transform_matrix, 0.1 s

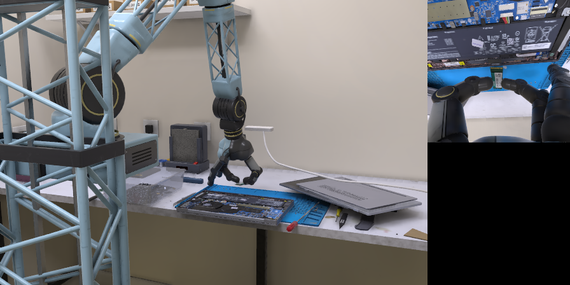R 622 -173 59, 31 -2 -95, 14 99 2, 14, tips 0 -23 158, 30 104 172, 0 14 160, -30 103 172. Camera -780 -683 458, 90 39 -17, 40 -92 -1
matrix: -0.940 0.139 0.311 0.622 0.139 0.990 -0.022 -0.173 -0.311 0.023 -0.950 0.059; gripper: 0.014; thumb: 0.000 -0.023 0.158; index: 0.030 0.104 0.172; middle: 0.000 0.014 0.160; ring: -0.030 0.103 0.172

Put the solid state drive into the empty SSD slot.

matrix: -0.939 0.160 0.305 0.620 0.160 0.987 -0.025 -0.173 -0.305 0.026 -0.952 0.059; gripper: 0.000; thumb: 0.000 -0.020 0.156; index: 0.030 0.108 0.169; middle: 0.000 0.010 0.158; ring: -0.030 0.109 0.169
